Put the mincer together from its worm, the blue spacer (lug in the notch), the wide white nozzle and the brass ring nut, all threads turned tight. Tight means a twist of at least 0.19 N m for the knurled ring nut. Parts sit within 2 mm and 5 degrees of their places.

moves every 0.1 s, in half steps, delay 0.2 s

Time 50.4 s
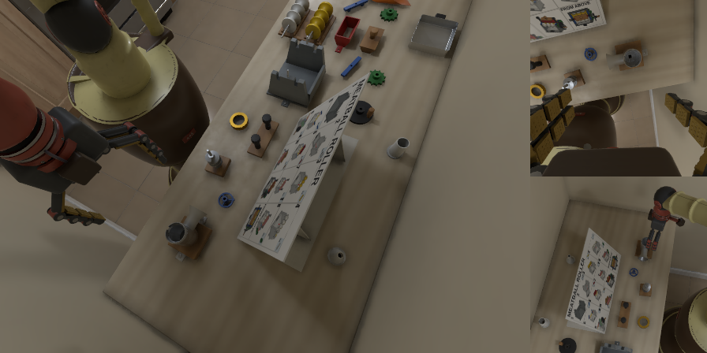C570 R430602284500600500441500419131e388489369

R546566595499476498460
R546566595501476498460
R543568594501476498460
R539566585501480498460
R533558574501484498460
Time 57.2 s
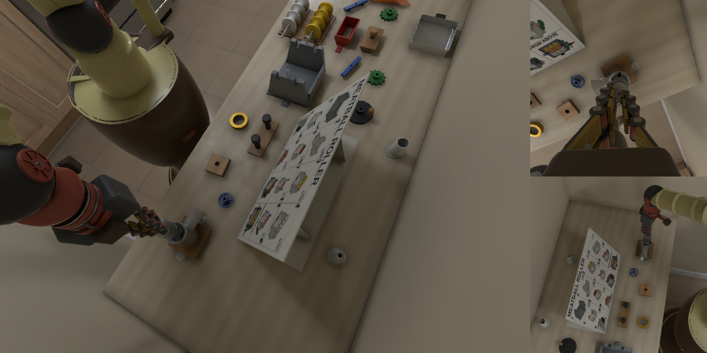C570 R433618267501600500423500436007e396495350

R501496504
hold
hold
hold
R499514504
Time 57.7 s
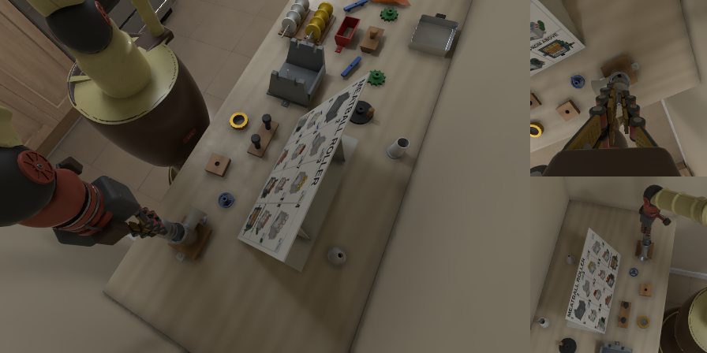C570 R433618267501600500423500436007e396496350

R497532505
R497542505
R499532502500500500500
R499520502
R499512502
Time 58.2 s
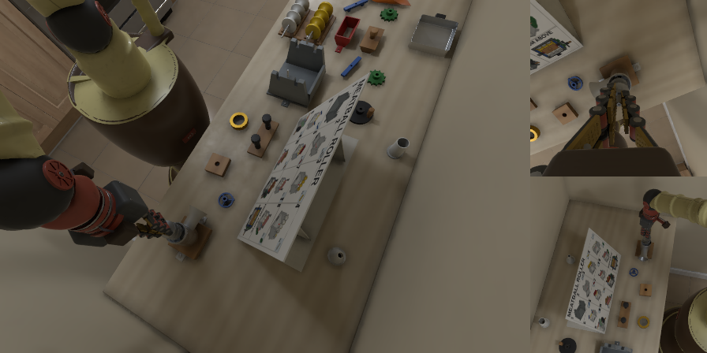C570 R433625267501600500423500436007e397497348

R497506503
R497506503
R498504501
R499504498
R502506499
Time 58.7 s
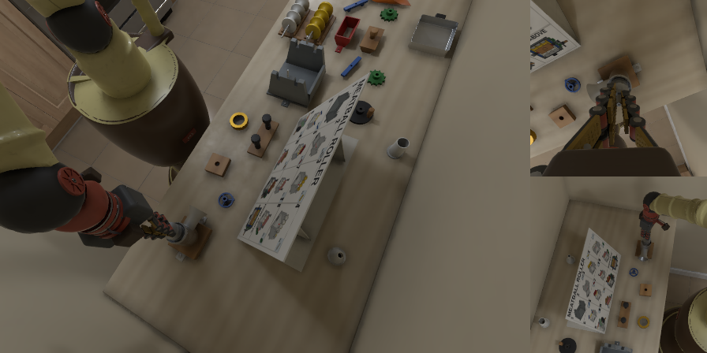C570 R432629267501600500423501436007e398498346

R503506503
R502506506
R500504506
R497504505
R497504503
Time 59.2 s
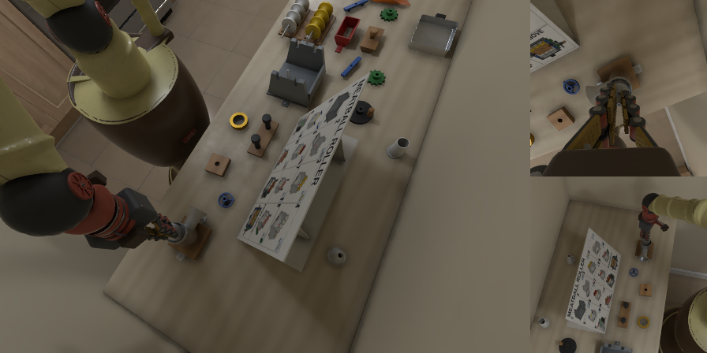C570 R433632267501600500423500436007e398499344

R497502503
hold
hold
hold
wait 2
R499494504
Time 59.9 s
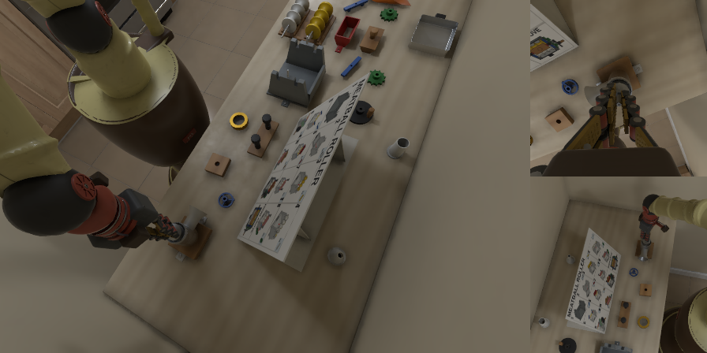C570 R432633267501600500423501436007e398500344

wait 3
R499500502
R500502500
R502506499
R502504501
R502506506
R500504506
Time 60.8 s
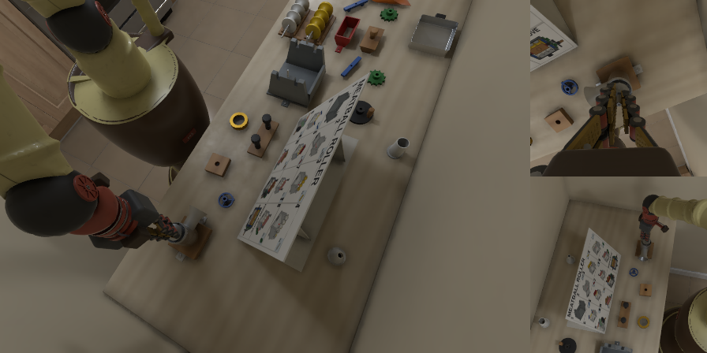C570 R432634267501600500423501436007e399500343

R497504505
R497504503
R496506501
R498506501
R502506501
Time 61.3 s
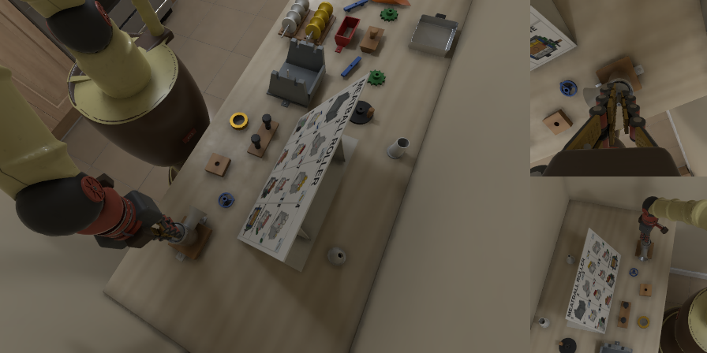C570 R432637267501600500423501436007e399501342

R503506503
R503506503
R500504506
R499504504
R499506502
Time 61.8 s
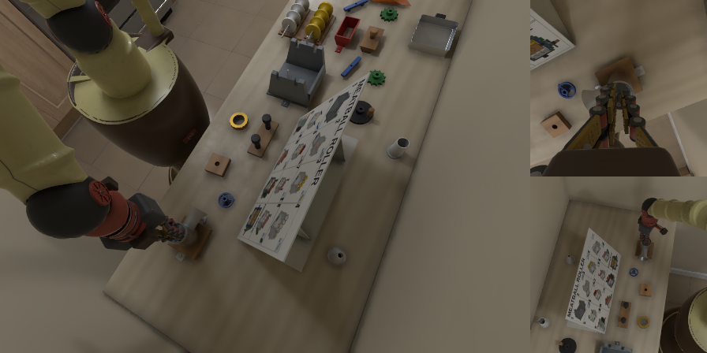C570 R433640267501600500423501436007e400502340

R499508502
R499504502
R499500504
hold
hold
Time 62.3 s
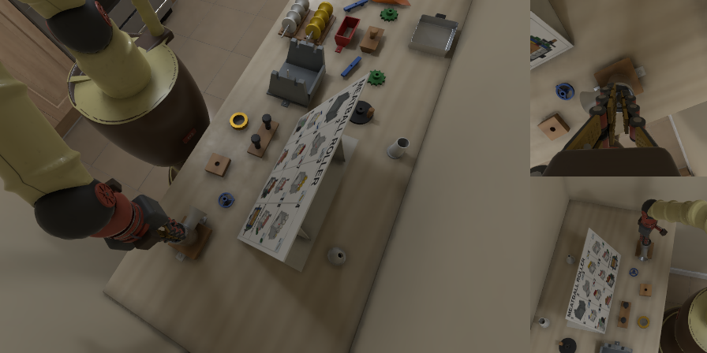C570 R433642267501600500423501436007e400503339

R499498502500500500515
hold
hold
hold
hold
hold
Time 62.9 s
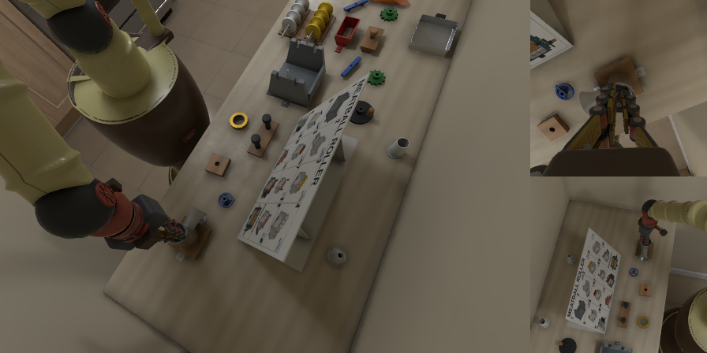C570 R432642267501600500423500436007e400503339

hold
hold
hold
hold
R502470506500500500530
R508442512500502500500
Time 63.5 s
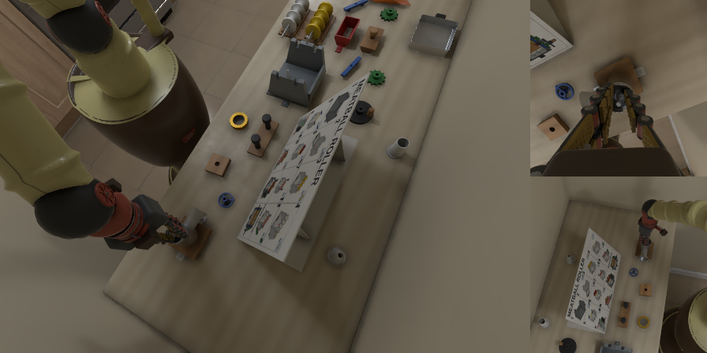C570 R432642267501600500423500436021e400503339

R530432541500510500500
R555450578500518500500
R576476601500524500500
R581504602500528500500
R569546589500532500500
